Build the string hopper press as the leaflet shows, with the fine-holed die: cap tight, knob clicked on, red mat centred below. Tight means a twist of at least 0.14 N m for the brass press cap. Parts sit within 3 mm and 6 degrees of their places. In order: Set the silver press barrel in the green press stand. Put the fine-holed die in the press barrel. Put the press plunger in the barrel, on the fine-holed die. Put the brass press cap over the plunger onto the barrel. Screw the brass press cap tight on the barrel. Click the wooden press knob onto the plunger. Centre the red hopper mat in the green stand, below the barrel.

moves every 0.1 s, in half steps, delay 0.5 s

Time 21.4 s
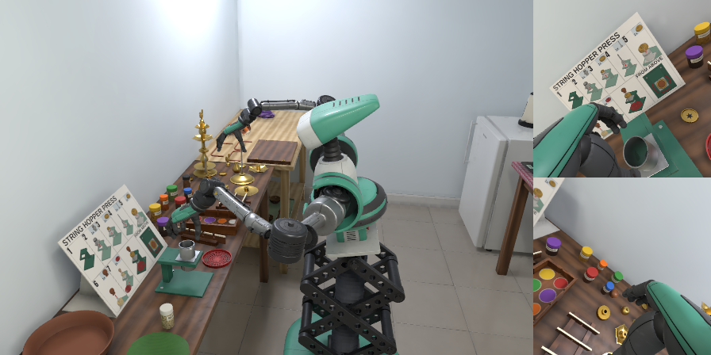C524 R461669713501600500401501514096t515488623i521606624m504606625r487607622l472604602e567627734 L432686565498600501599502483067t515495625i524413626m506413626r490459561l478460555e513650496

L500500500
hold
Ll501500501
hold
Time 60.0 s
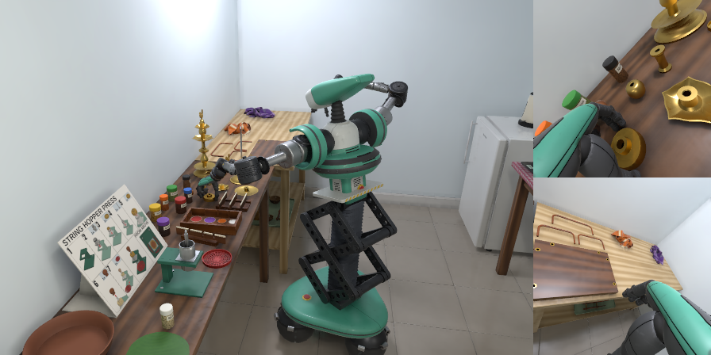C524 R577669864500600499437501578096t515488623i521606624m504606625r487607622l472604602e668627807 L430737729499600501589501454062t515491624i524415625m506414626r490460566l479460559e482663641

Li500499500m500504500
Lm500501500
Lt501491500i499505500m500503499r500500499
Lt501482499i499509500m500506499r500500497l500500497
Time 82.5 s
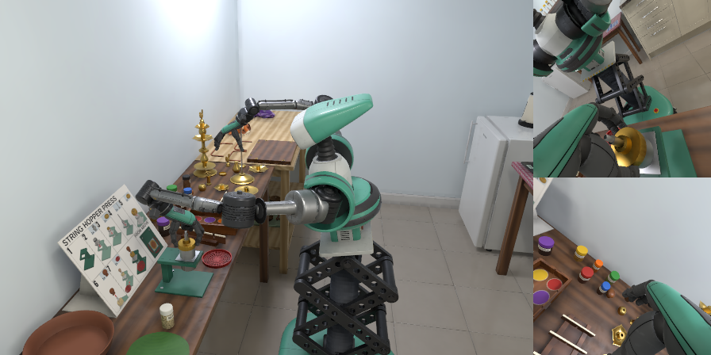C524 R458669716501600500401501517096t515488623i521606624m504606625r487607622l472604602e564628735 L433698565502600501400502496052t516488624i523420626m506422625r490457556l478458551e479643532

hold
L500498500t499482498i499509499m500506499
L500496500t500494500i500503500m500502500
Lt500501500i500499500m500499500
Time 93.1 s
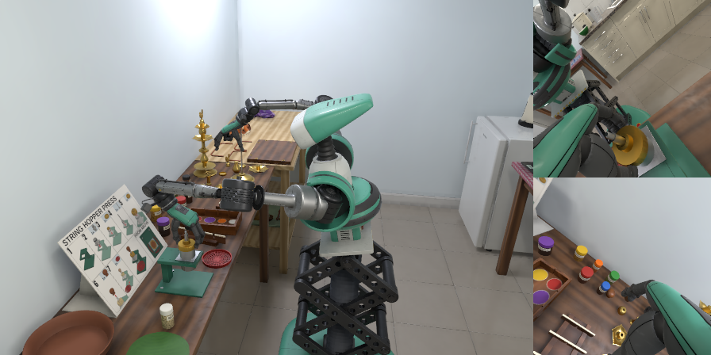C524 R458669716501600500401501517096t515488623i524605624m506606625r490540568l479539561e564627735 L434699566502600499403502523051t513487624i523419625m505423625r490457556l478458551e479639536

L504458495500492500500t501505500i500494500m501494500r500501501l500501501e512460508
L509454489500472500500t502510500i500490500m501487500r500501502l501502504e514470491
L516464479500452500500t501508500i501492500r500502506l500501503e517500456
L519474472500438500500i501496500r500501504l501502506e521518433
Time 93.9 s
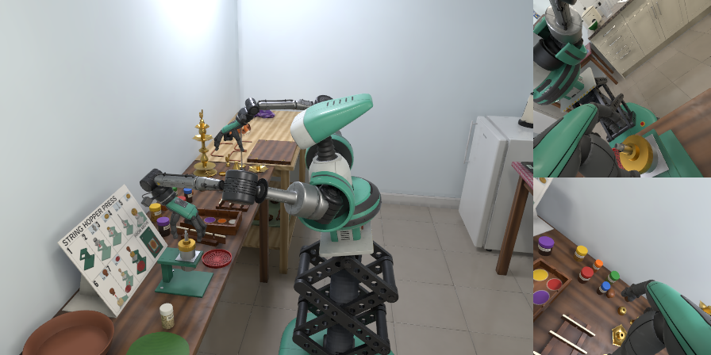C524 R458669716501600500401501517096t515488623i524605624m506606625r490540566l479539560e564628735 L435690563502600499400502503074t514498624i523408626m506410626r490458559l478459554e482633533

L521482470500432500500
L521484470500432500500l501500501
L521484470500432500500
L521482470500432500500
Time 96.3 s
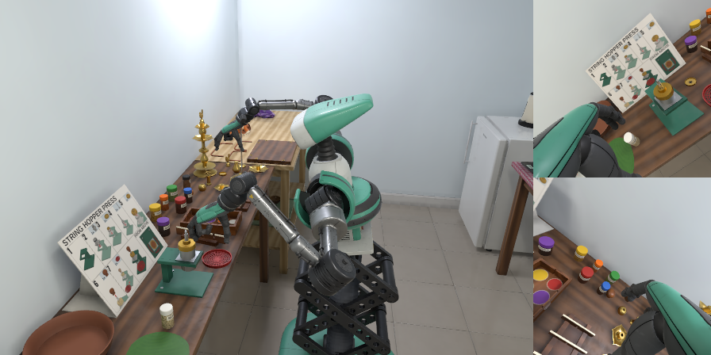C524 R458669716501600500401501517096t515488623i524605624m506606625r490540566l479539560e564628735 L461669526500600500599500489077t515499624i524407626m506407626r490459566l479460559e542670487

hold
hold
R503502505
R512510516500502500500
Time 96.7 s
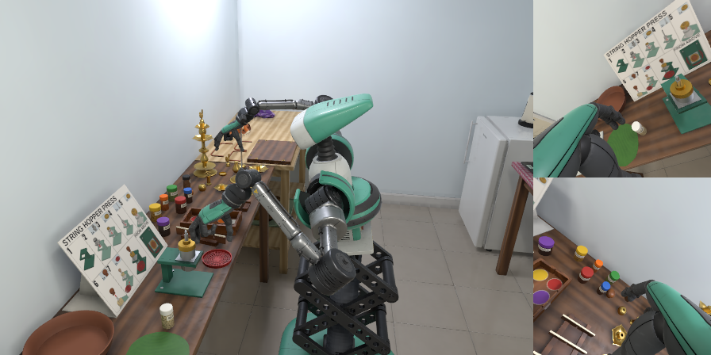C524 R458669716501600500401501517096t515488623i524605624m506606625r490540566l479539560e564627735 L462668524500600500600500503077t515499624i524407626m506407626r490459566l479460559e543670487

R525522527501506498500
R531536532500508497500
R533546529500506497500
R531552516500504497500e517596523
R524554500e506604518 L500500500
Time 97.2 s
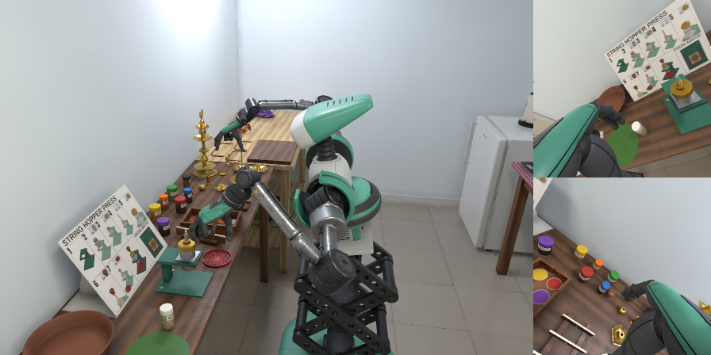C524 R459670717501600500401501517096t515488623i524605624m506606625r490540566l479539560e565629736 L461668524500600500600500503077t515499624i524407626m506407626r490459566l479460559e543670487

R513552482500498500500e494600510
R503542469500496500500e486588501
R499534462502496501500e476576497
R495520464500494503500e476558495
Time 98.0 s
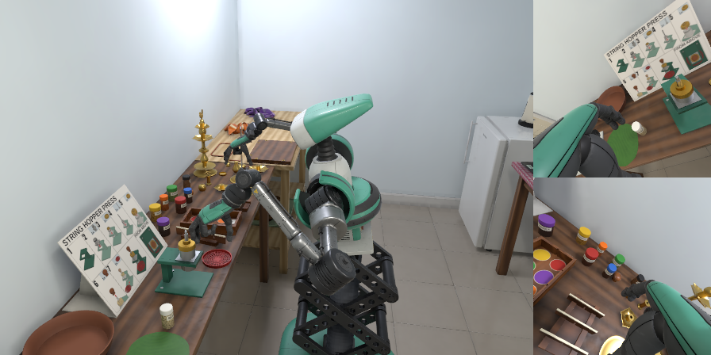C524 R467689717501600500402501520096t515488623i524605624m506606625r490540566l479539560e567666741 L462668524500600500600500503077t515499624i524407626m506407626r490459566l479460559e543670487

hold
hold
R482506506500502500500t500503501i500494501m500497500
R461514514500504500500t500508501i500489501m500492500
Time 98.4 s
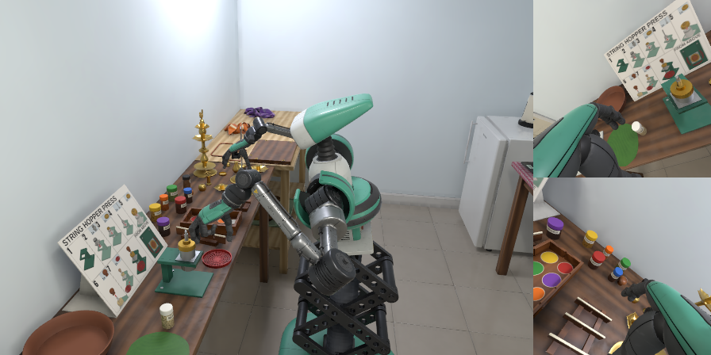C524 R467690713500600500402500517096t515488623i524605624m506606625r490540566l479539560e565671741 L462668524500600500600500503077t515499624i524407626m506407626r490459566l479460559e543670487

R436524521499506502500t500512501i500486501m500488500
R420530526500508500500t500511500i500488500m500488500
R410534528500508500500t500512500i500489500m500488500
R407534528502510501500t500513500i500496500m500488500
R407534531502510501500t500507500i500496500m500495500
R406534532500510503500t500505500i500496500m500495500
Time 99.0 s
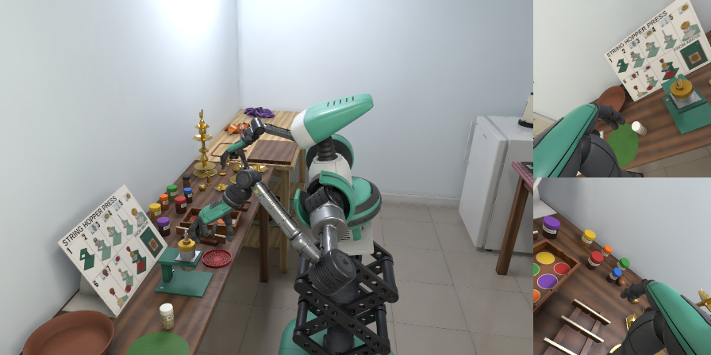C524 R461692716500600500402500519091t515493624i524597626m506601625r490540566l479539560e557677739 L462668524500600500600500503077t515499624i524407626m506407626r490459566l479460559e543670487

R406536532500510503500t500504500i500497500
R407536531502510501500t501518498i499491499m500491498r500501498l500501498
R407536531503510503500t500503500i500498500m500498500r500501500l500501500
R407536531502510504500t500497500i500501500l500500501
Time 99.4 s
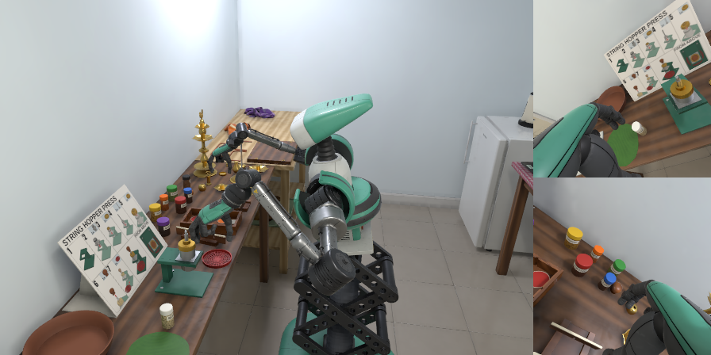C524 R441699722500600500403500526062t515508624i524585626m506586625r490540566l479539560e539685732 L461668524500600500600500503077t515499624i524407626m506407626r490459566l479460559e543670487

R418542527502508504500t499491501r500500501
R435550523500506503500
R463550515
R486542507502504501500
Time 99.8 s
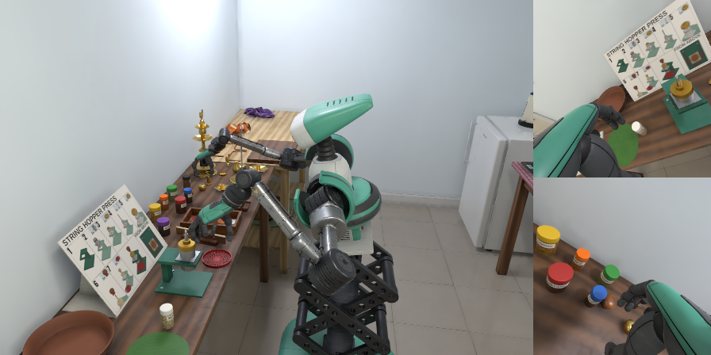C524 R418708730500600500406500533043t516521624i523578625m506579624r490540565l479539558e522685722 L461668524500600500600500503077t515499624i524407626m506407626r490459566l479460559e543670487

R499526504
hold
hold
hold
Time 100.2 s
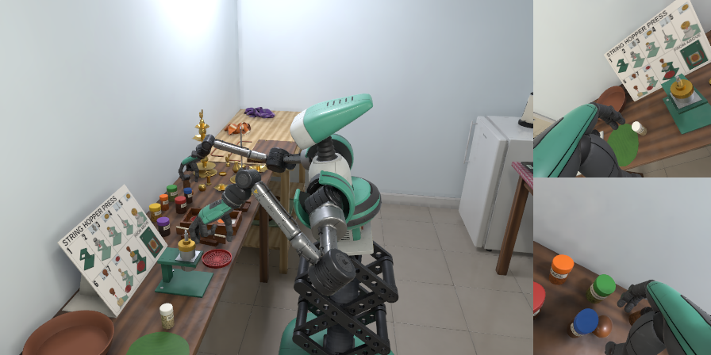C524 R405716734499600500407500537054t515512625i524582625m506581625r490540566l479539560e510681712 L461668524500600500600500503077t515499624i524407626m506407626r490459566l479460559e543670487

R502514501
R500528503
R500538503
R502538501
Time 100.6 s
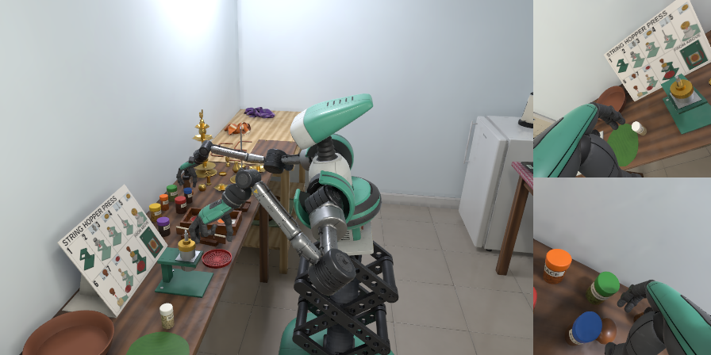C524 R404721735499600501408499538055t515512625i524582625m506581625r490540566l479539560e510682711 L462668524500600500600500503077t515499624i524407626m506407626r490459566l479460559e543670487

R502532501
R502522501
R502510501
hold
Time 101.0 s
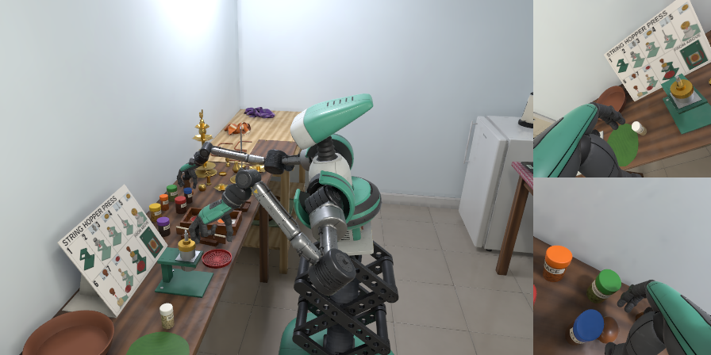C524 R404725735499600500408499538055t515512625i524582625m506581625r490540566l479539560e510684711 L462668524500600500600500503077t515499624i524407626m506407626r490459566l479460559e543670487

R500500500
hold
Rt500504500i500497500m500497500
R500498500t500506500i500495500m500495500
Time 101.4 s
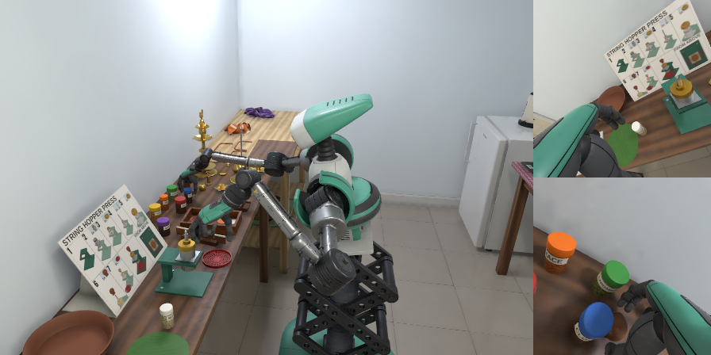C524 R404731735499600500408499538055t515512625i524582625m506581625r490540566l479539560e511686710 L461668524500600500600500503077t515499624i524407626m506407626r490459566l479460559e543670487

Rt500506500i500495500
Rt500505500i500495500m501495500
Rt500504500i500495500m501495500
Rt500504500i500495500m500495500
Rt500504500i500495500m500495500
Rt500500499i500495500m499500500
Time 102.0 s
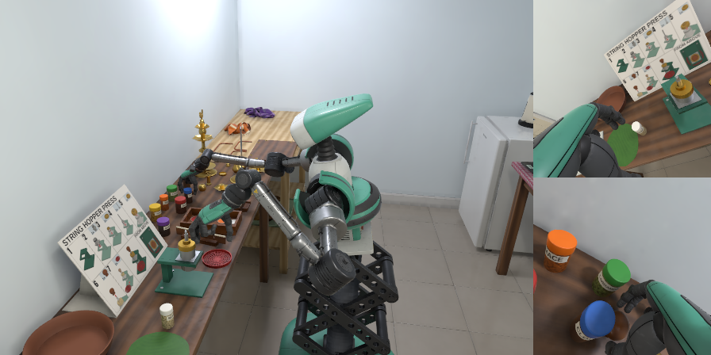C524 R404731735499600500408499538046t515517625i524577625m506577625r490540566l479539560e511686710 L461668524500600500600500503077t515499624i524407626m506407626r490459566l479460559e543670487

Rt500508498i500497499m500497499r500500499l500500499
Rt501517496i499494498m500493497r500500497l500500497
R500496500t502521496i499493498m500491497l501500497
R500480500t502519496i499491498r500500497
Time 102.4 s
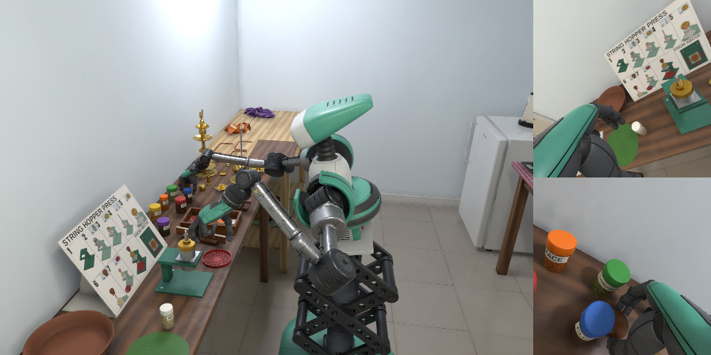C524 R404731735499600500408499538039t515519625i524573626m506573626r490540566l479539560e511686710 L461668524500600500600500503077t515499624i524407626m506407626r490459566l479460559e543670487

R500460500r500500497l501501497
R502440501t502519496i499490498m500491497r500500497
R503428500r500500497
R501420498m500490497r500500497l500500498
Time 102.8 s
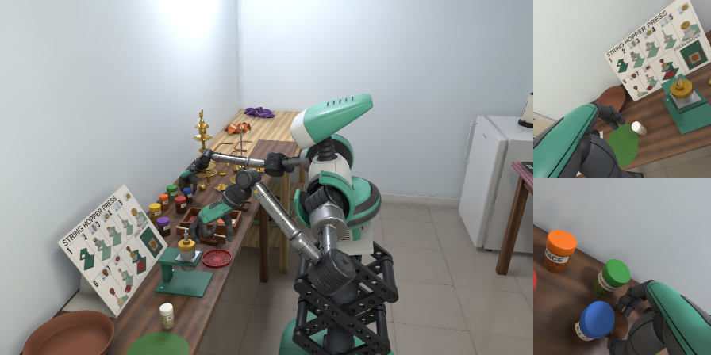C524 R404731735499600500408499538036t515521624i524572625m506572625r490540564l479539558e510686710 L461668524500600500600500503077t515499624i524407626m506407626r490459566l479460559e543670487

R500418500t502520495i498489498l500500498
R500418500r500501497l500500498
R500420500t502521495l500501498e493460505
R500420500
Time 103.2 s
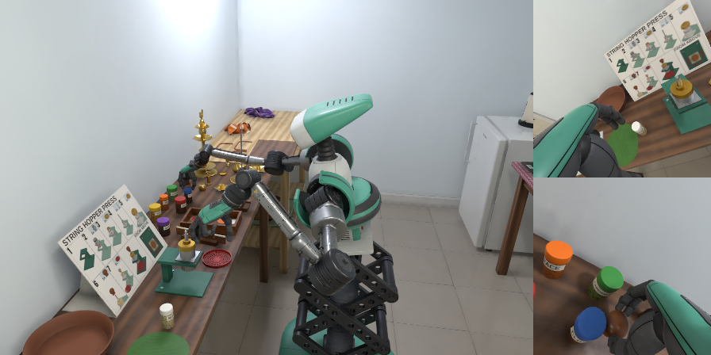C524 R404719735499600501408498538035t515522624i524572625m506572625r490540561l479540555e510682712 L461668524500600500600500503077t515499624i524407626m506407626r490459566l479460559e543670487

R500424500r499501499
R501440498
R501458498
R500478500r500501499l500501499
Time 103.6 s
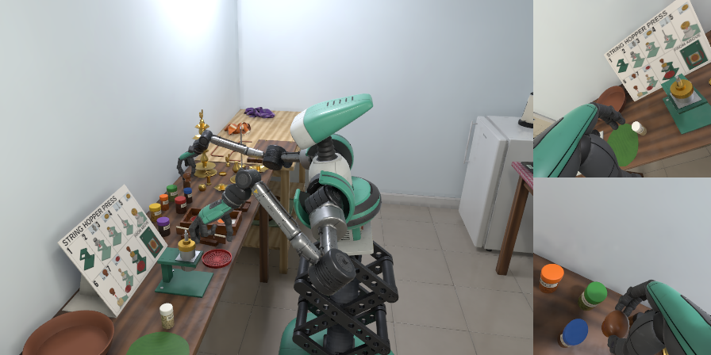C524 R404704735499600501408498538035t515522624i524572625m506571625r490541558l479540553e508675713 L461668524500600500600500503077t515499624i524407626m506407626r490459566l479460559e543670487

hold
hold
hold
B499501503
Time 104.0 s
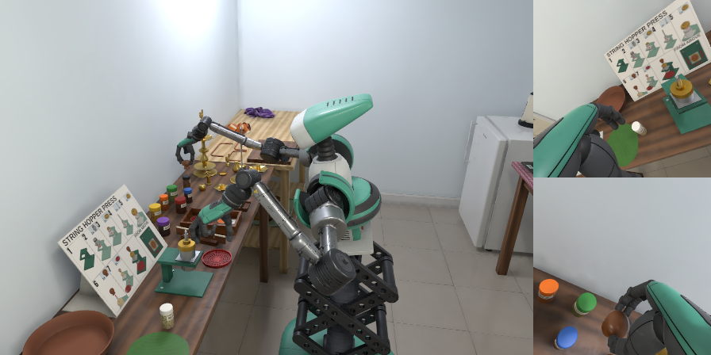C524 R404689735499600501408499538035t515522624i524572626m506572625r490542557l479541551e506668712 L462668524500600500600500503077t515499624i524407626m506407626r490459566l479460559e543670487

B495504511
B490507523
B484511536
B479515547
B475518557
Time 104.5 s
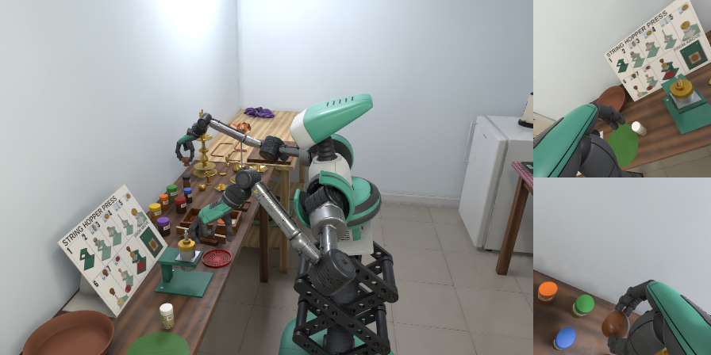C524 R404688735499600501408499538035t515522624i524572626m506572625r490542556l478542551e506667712 L462668524500600500600500503077t515499624i524407626m506407626r490459566l479460559e543670487

B472519564
B469521570
B467522574
B467522577
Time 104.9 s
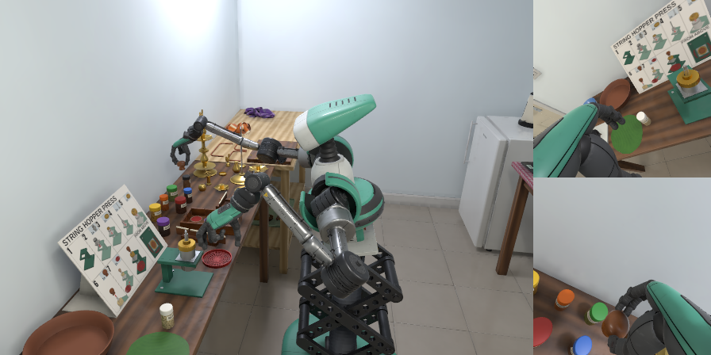C524 R399689717499600500405499531035t515522624i524572626m506572625r490542556l478542551e502667699 L473668511500600499599500511077t515499624i524407626m506407626r490459566l479460559e561670479

B467522576
B468522573
B470521569
B473518562
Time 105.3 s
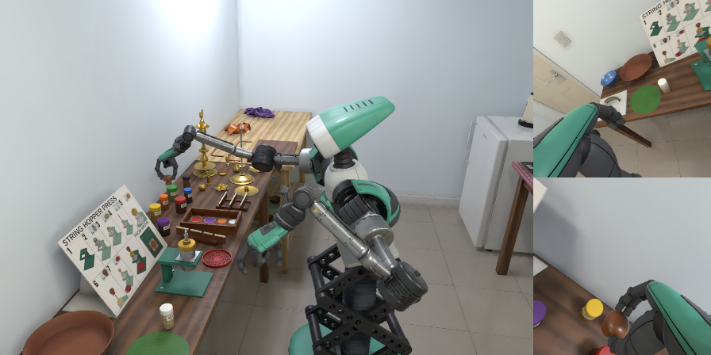C524 R393688663499600500400499508035t515522624i524572626m506572625r490542556l478542551e497667672 L512668479500600500594500533077t515499624i524407626m506407626r490459566l479460559e601670469

B476516554
B481513544
B486510533
B491507520
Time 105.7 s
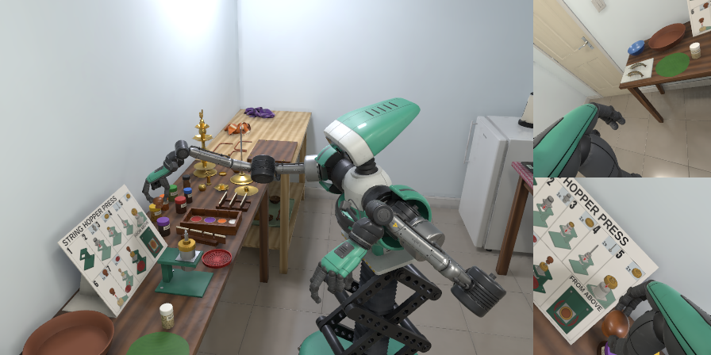C524 R397688616499600500401499488035t515522624i524572626m506572625r490542556l478542551e498667643 L551668460500600500586500551077t515499624i524407626m506407626r490459566l479460559e644670468

B497503508
hold
hold
hold
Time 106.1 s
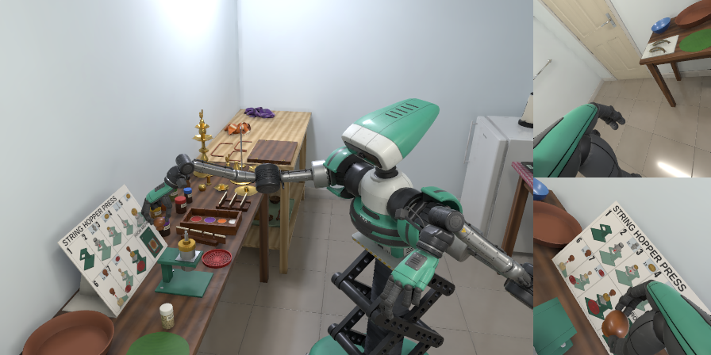C524 R408687580498600500404498472035t515522624i524572626m506572625r490542556l478542551e502667625 L585668451500600500576500565077t515499624i524407626m506407626r490459566l479460559e671670473

R503496500499498502500
hold
R501498498500500500500
hold
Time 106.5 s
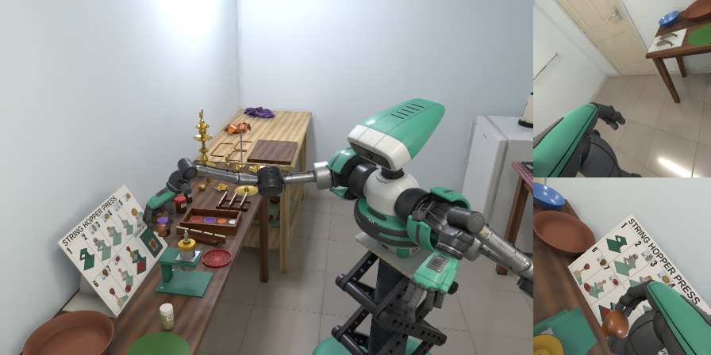C524 R409688577499600500404499471035t515522624i524572626m506572625r490542556l478542551e502667624 L587668450500600500575500566077t515499624i524407626m506407626r490459566l479460559e673670473

hold
hold
R503482500
R507464498
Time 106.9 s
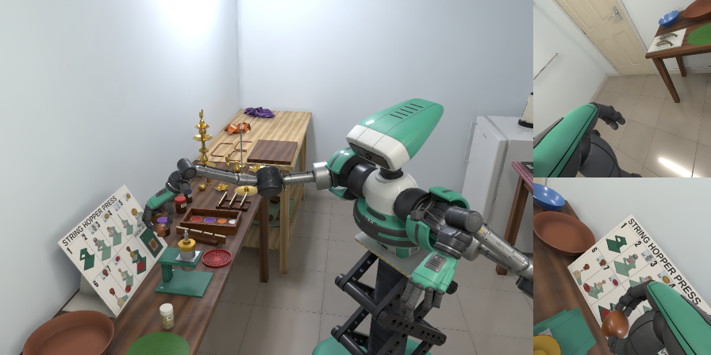C524 R409688577498600499405498470035t515522624i524572626m506572625r490542556l478542551e502668624 L588668450500600500575500566077t515499624i524407626m506407626r490459566l479460559e674670473

R525454490
R545452478
R563458470
R574468466
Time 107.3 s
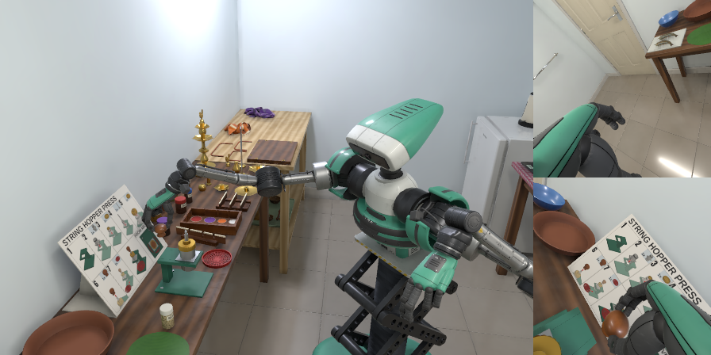C524 R409688577499600499404498470035t515522624i524572626m506572625r490542556l478542551e502667623 L587668450500600500575500566077t515499624i524407626m506407626r490459566l479460559e673670473

R574474466500498500500
R566478470
R547492480
R529506488
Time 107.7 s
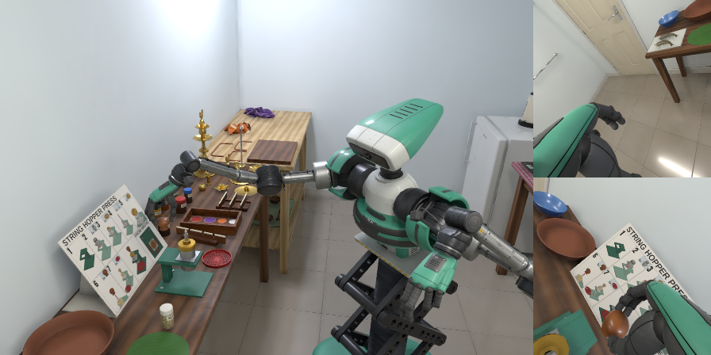C524 R418677572498600499405498470035t515522624i524572626m506572625r490542556l478542551e502667625 L587668450500600500575500566077t515499624i524407626m506407626r490459566l479460559e673670473

R512506495
hold
hold
R502508501t504525493i498486496m499488497r500501500
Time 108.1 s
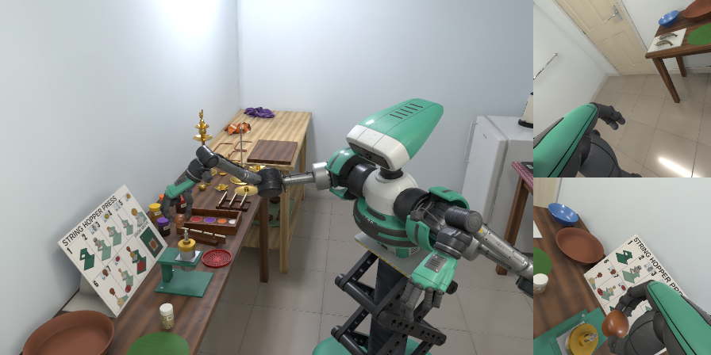C524 R431673566497600499405497470035t515522624i524572626m506572625r490542556l478542551e503671627 L588668450500600500575500566077t515499624i524407626m506407626r490459566l479460559e673670473

R500518503499500502500t505537486i497479494m499482494l500500501
R499522504t505539484i497478493m499481493
R499518502t504541483i498477492m500480492
R500516500
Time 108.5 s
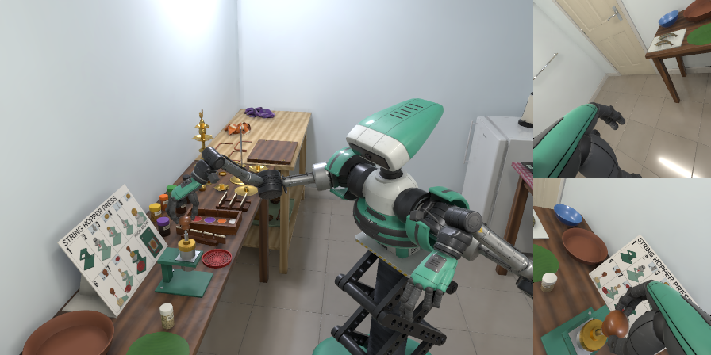C524 R433674565498600499405498470035t515522624i524572626m506572625r490542556l478542551e503672628 L587668450500600500575500566077t515499624i524407626m506407626r490459566l479460559e673670473

R500512500
R500506500
R500502500
hold
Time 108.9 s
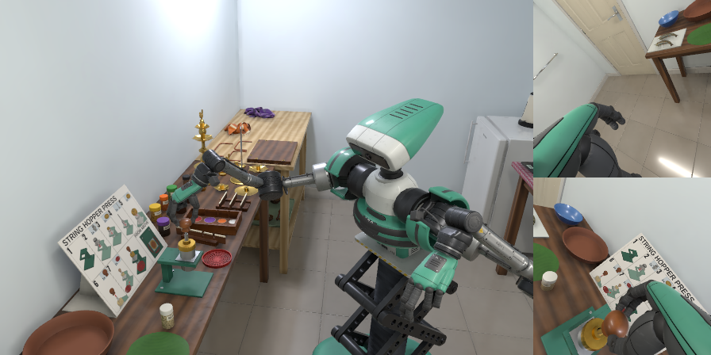C524 R433678566497600499405497470033t516523624i523572625m505571625r490543556l478542551e503675629 L587668450500600500575500566077t515499624i524407626m506407626r490459566l479460559e673670473

hold
R500508500
R500516500
R500522500
